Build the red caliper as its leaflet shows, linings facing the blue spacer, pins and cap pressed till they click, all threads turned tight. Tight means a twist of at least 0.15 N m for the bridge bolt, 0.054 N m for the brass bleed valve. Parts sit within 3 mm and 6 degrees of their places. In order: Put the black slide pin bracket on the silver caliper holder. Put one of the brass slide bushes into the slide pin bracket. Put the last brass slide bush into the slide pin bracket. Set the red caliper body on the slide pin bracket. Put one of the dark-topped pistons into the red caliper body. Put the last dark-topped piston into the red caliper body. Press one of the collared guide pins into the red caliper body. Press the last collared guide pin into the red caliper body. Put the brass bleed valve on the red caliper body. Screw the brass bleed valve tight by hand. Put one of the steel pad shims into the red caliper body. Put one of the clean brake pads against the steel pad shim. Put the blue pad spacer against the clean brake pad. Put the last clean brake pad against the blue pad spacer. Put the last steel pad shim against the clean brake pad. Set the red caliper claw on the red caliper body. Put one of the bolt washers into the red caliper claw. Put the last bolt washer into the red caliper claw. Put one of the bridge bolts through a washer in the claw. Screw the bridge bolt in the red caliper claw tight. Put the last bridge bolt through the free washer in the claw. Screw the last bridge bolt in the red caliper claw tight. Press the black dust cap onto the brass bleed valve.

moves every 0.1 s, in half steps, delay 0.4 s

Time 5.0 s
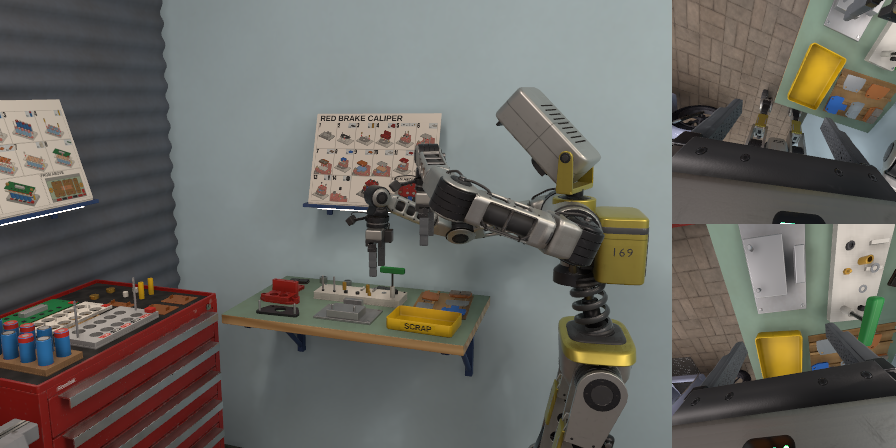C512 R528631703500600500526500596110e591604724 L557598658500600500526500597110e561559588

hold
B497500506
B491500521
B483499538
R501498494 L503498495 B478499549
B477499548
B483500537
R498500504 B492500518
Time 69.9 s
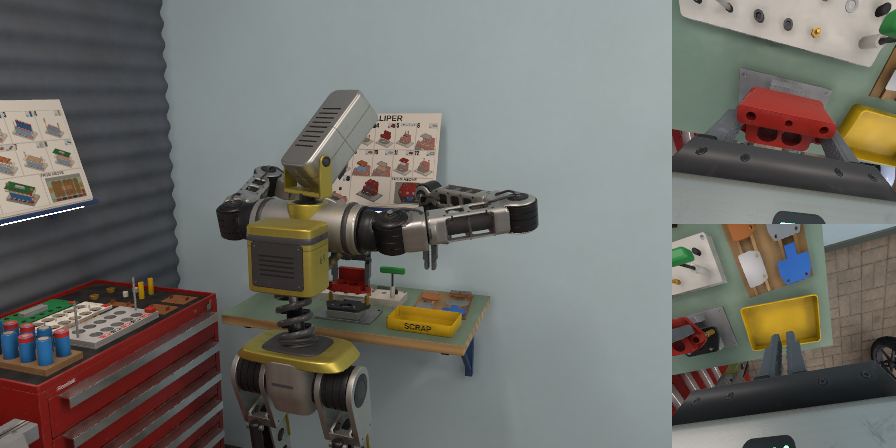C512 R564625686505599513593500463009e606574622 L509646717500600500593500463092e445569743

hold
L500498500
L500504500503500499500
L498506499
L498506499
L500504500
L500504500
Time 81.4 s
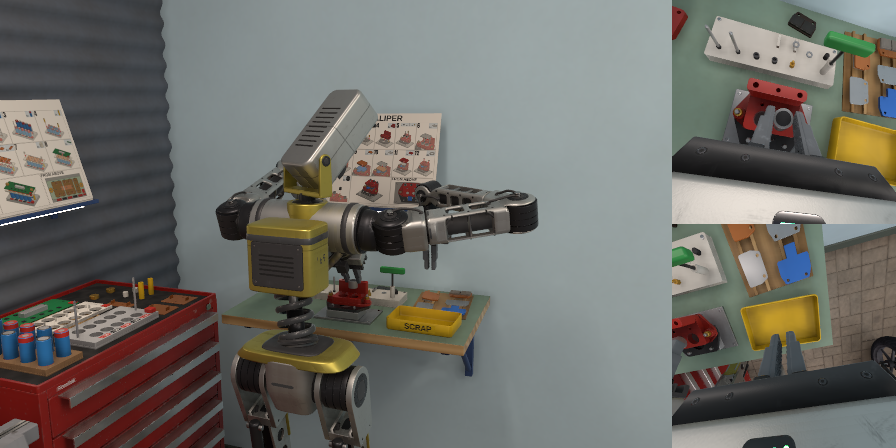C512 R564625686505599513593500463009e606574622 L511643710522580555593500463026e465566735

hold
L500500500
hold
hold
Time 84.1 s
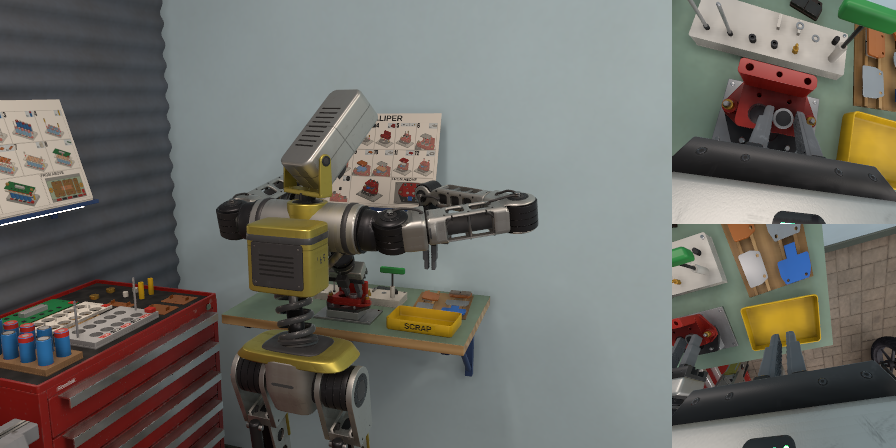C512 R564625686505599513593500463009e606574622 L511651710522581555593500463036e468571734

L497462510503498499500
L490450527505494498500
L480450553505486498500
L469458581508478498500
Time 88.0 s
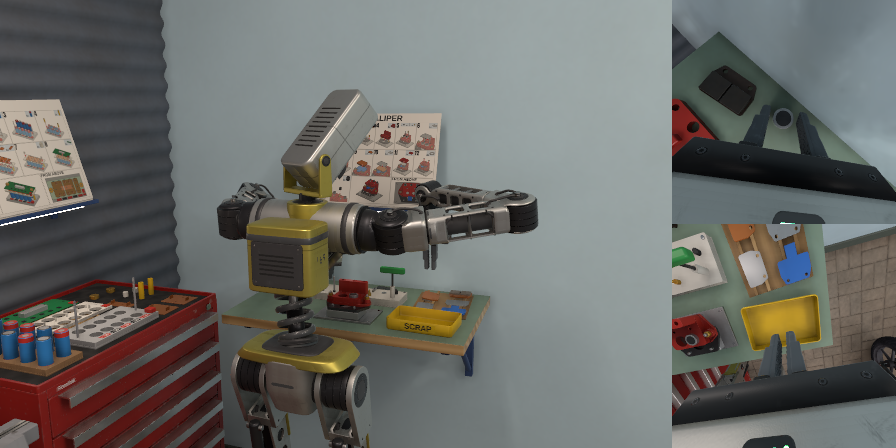C512 R564625686505599513593500463009e606574622 L486662798492581558599500514037e431582746

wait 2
L501486498
L502472492
L505458473503500499500
L510456448504498500500
L515456426504496502500
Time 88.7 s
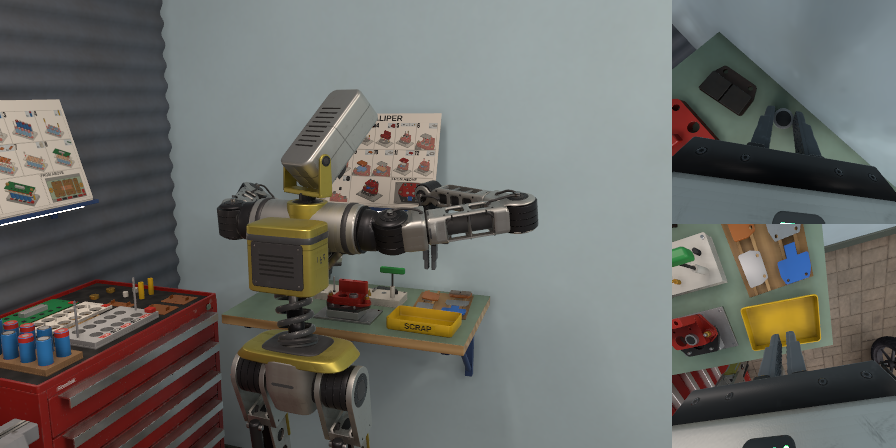C512 R564625686505599513593500463009e606574622 L486662798492581558599500514026e431582745

L518458412504496502500
L518460405502496501500
L514462403500494500500
L512464402497494501500
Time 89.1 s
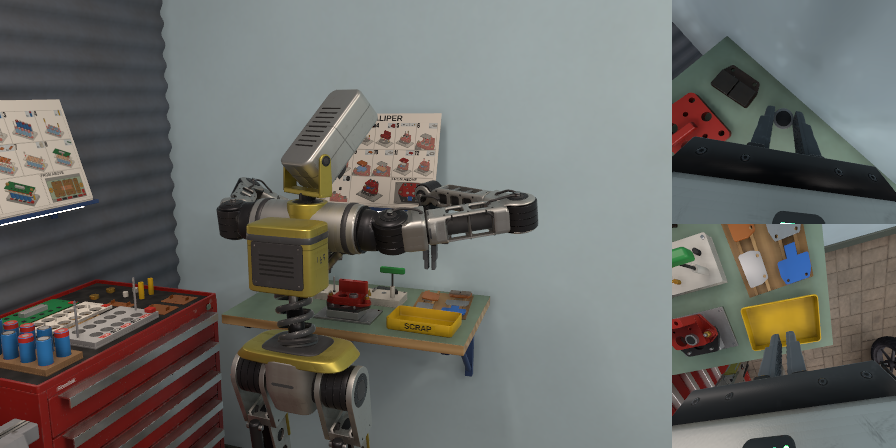C512 R564625686505599513593500463009e606574622 L488654791491580559599500515026e429576745

L512464402497494501500e529472493
L512464399497492501500
L510466398496492500500
L510468398494492499500
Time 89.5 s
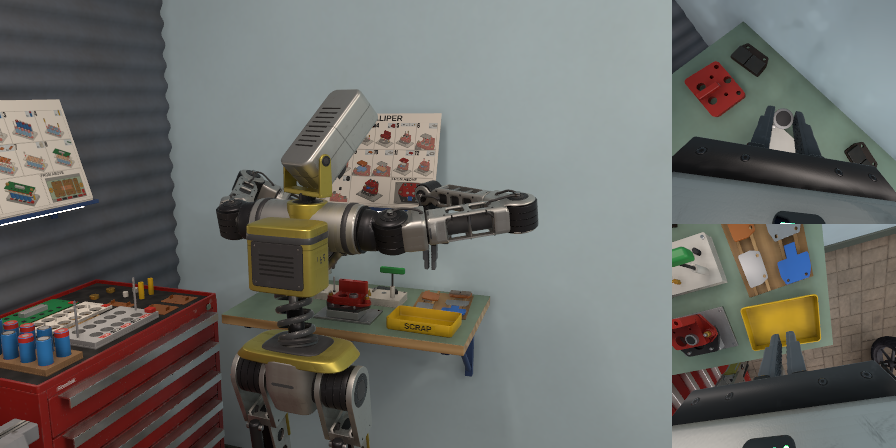C512 R564625686505599513593500463009e606574622 L491645771489579560598500518026e432571744

L513472398494490499500
L515476397496488500500
L520484397496488500500e577476476
L526500398497486501500e592472466
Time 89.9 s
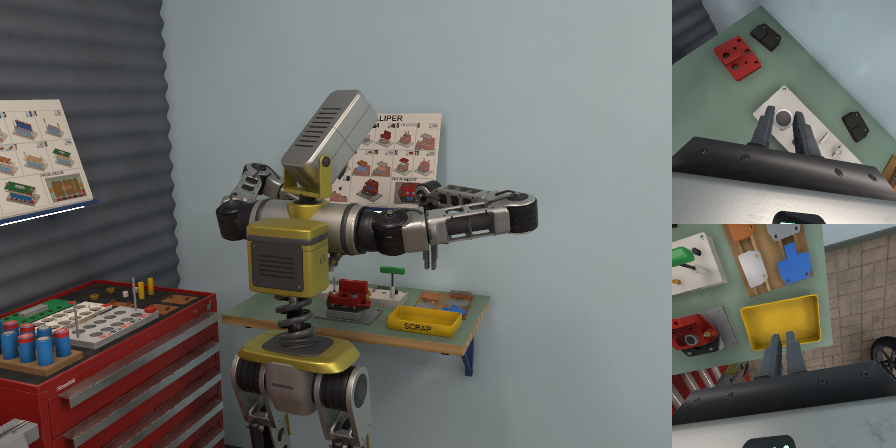C512 R564625686505599513593500463009e606574622 L493638752487580558598500522026e437567743

L529520404500484500500e602482455
L529540427502486501500e596498454
L524552452502490501500e576518464
L516548475502496501500
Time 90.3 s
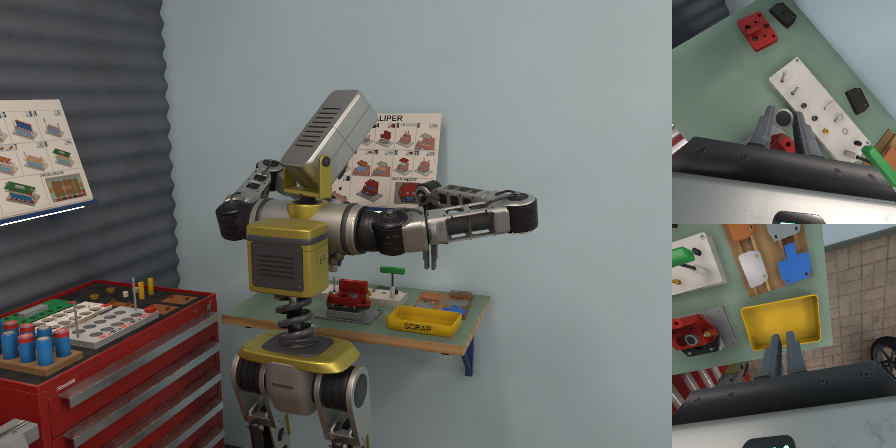C512 R564625686505599513593500463009e606574622 L496633731484582554596500529026e450563740

L507536490
L501520498
hold
hold
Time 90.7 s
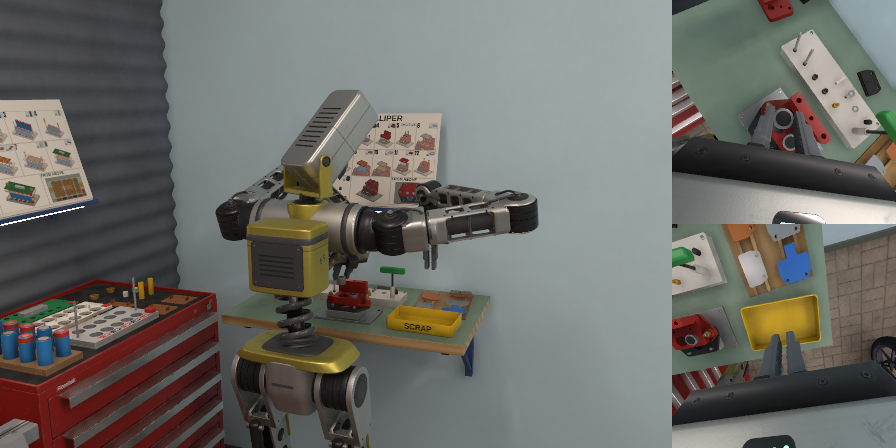C512 R564625686505599513593500463009e606574622 L502642714477581554592500539026e471564730

L500500500500498500500
hold
L500500500500500500500
hold
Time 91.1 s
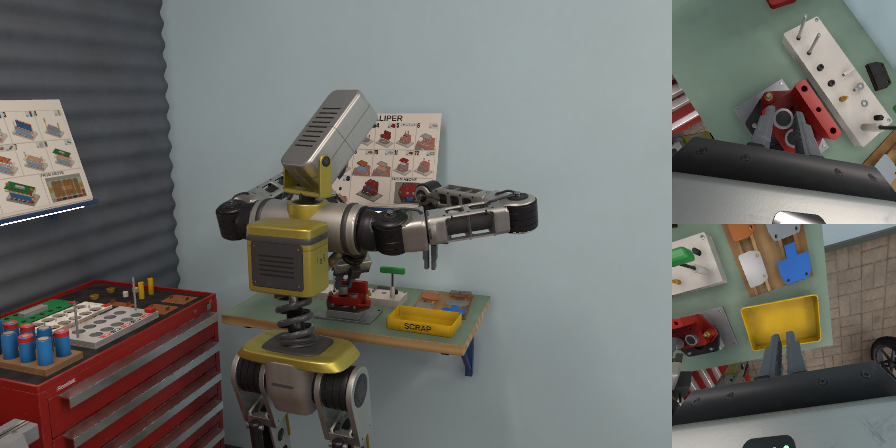C512 R564625686505599513593500463009e606574622 L502646713477581554592500538026e472565730

hold
L500502500
L500504500
L500508500
L500508500
L500508500
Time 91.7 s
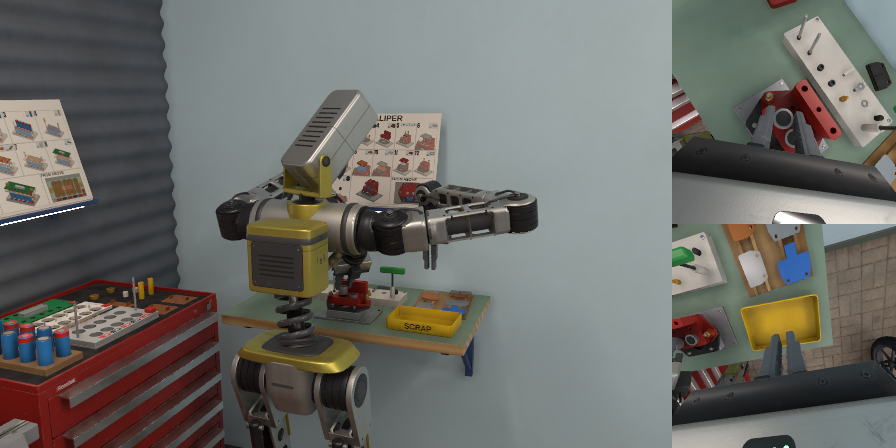C512 R564625686505599513593500463009e606574622 L502646713477581554592500539026e472566730

L500508500
L500508500
L500508500
L500508500
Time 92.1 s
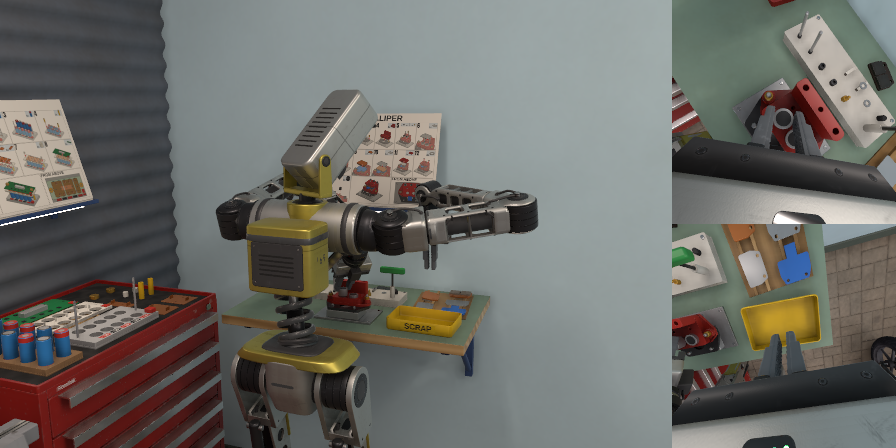C512 R564625686505599513593500463009e606574622 L502647714477581554592500539026e473567730

L501508498
L501508498
L501508498
L500508500
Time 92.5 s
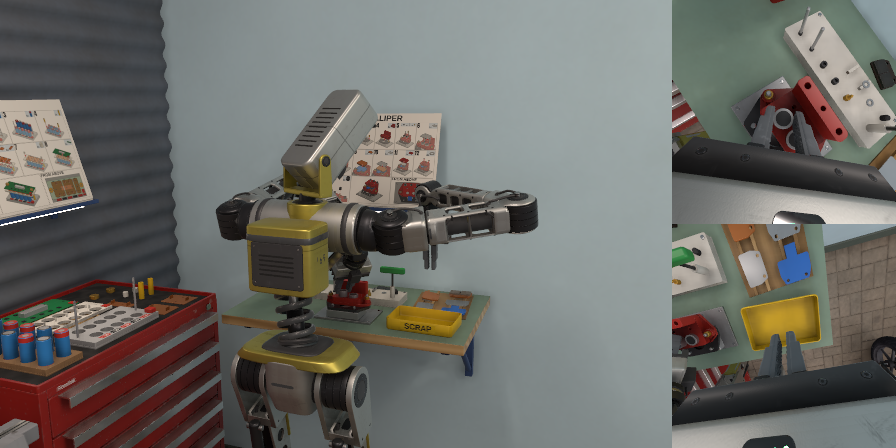C512 R564625686505599513593500463009e606574622 L502649714477581554592500539026e473567730

hold
hold
hold
L500500500
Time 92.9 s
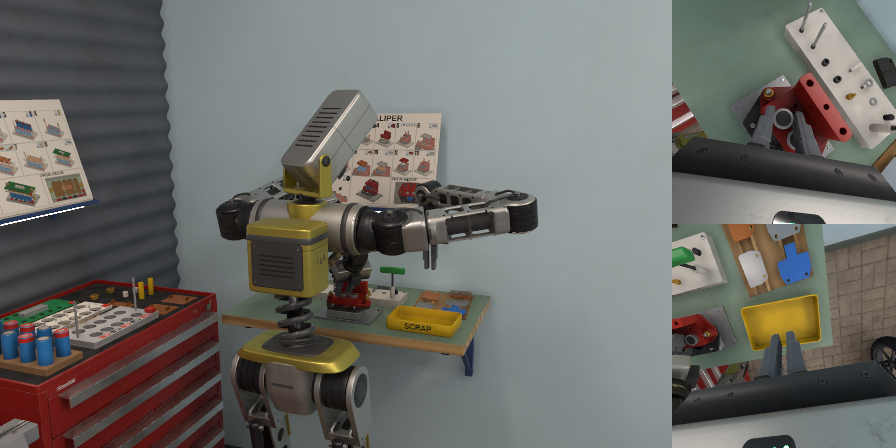C512 R564625686505599513593500463009e606574622 L502651713477581554592500539026e474569730

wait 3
L500500500500500500510
L500500500500500500506
hold
hold
L500496500
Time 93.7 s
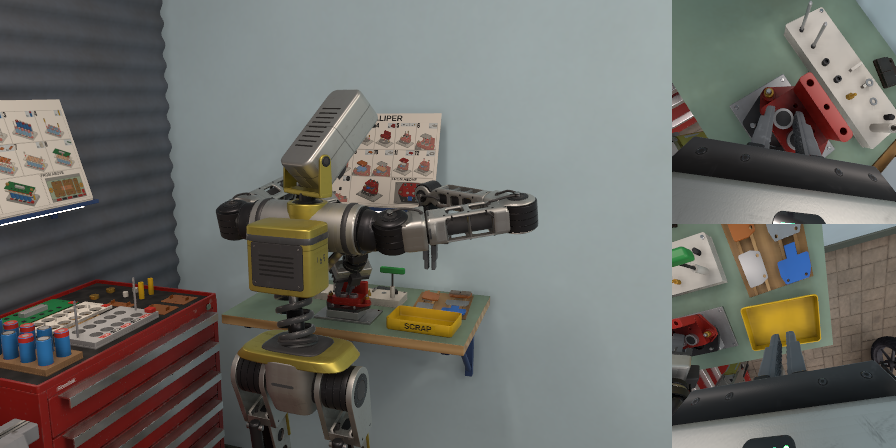C512 R564625686505599513593500463009e606574622 L502651713477581554592500539026e474569730

L500484500
L496470503500502500500
L488458505498506499500
L482454515495510497500
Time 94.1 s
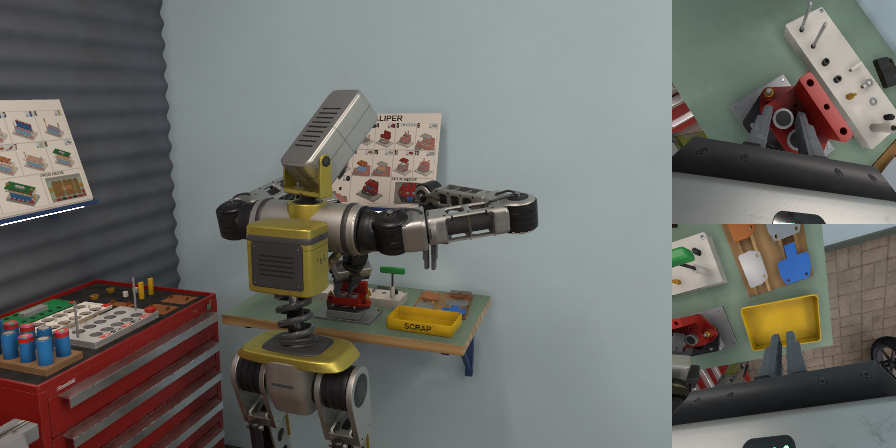C512 R564625686505599513593500463009e606574622 L502650713477581554592500539032e474569730

L481460540487512495500
L482472563479512493486
L487486582473510492500
L494496590471510491500
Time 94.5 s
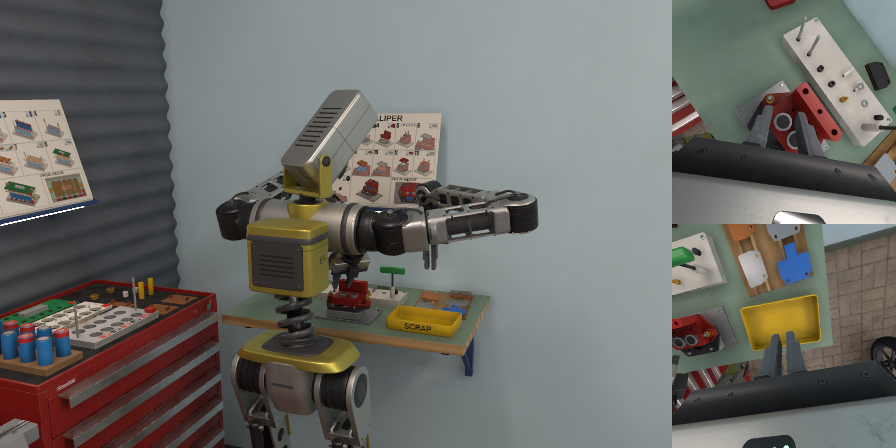C512 R564625686505599513593500463009e606574622 L500642715480582553594500535032e468563732

L497504594468512492500
L495510588468514492500
L495514577470516493500
L494514561476514494500
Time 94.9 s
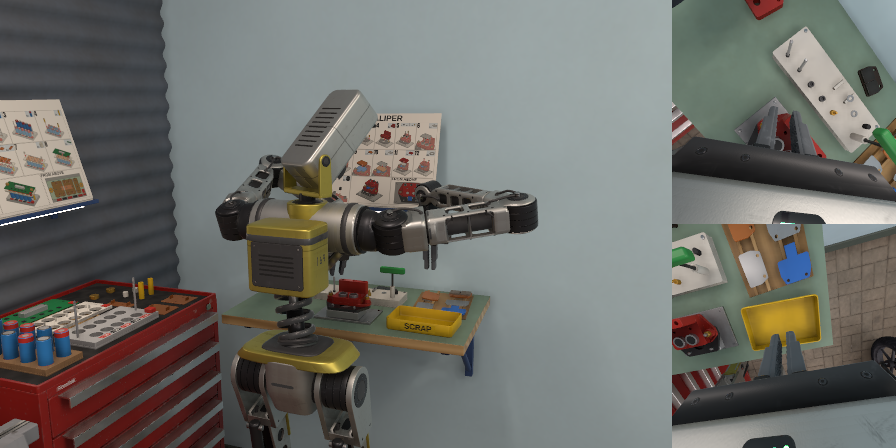C512 R564625686505599513593500463009e606574622 L498639731489592538596500527018e444562741

L496514541484512496500
L497514521491508500500
L498508508496504500500
hold
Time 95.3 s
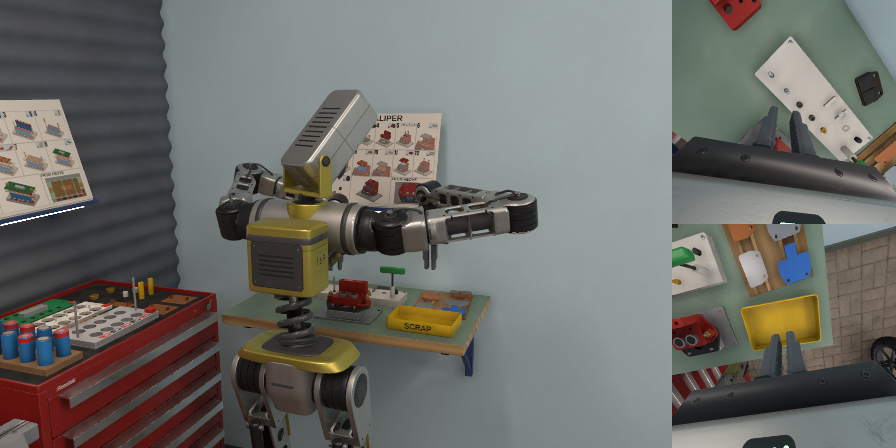C512 R564625686505599513593500463009e606574622 L497641746496598520598500519018e431567743

hold
hold
hold
L501514503
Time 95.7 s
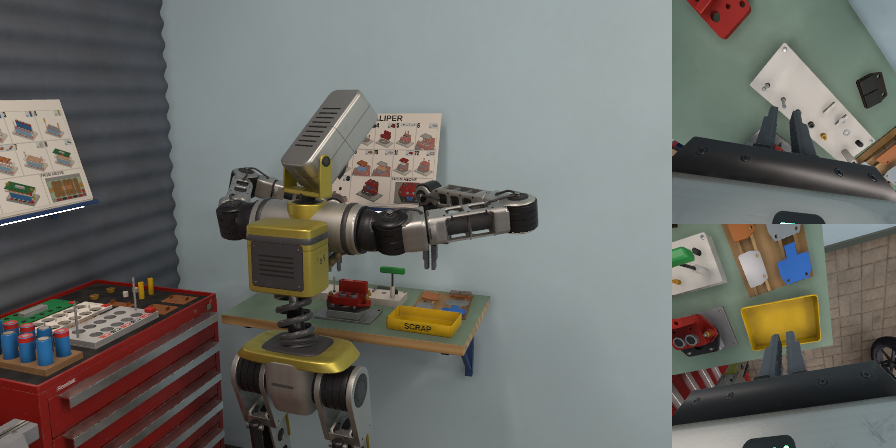C512 R564625686505599513593500463009e606574622 L496643750499599513599500514018e427571744

L500526504
L500530504
L498528504
L498524504
L500520504
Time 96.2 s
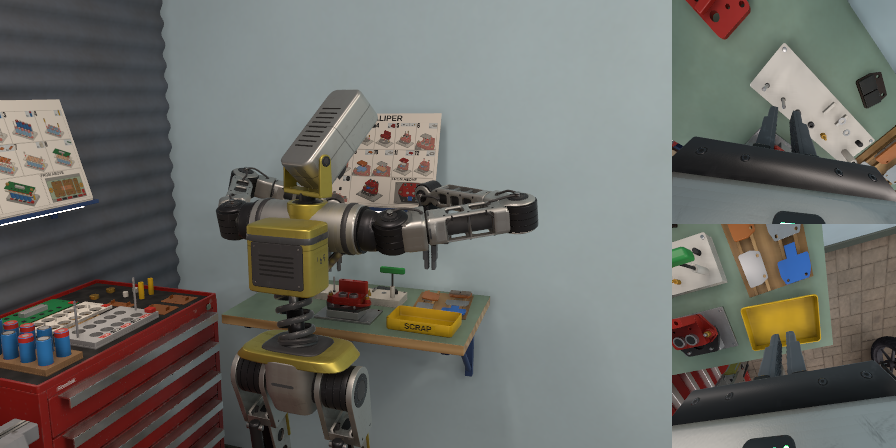C512 R564625686505599513593500463009e606574622 L496645750498599514599500514018e427572744

L501514503
hold
hold
L500500500500500500482
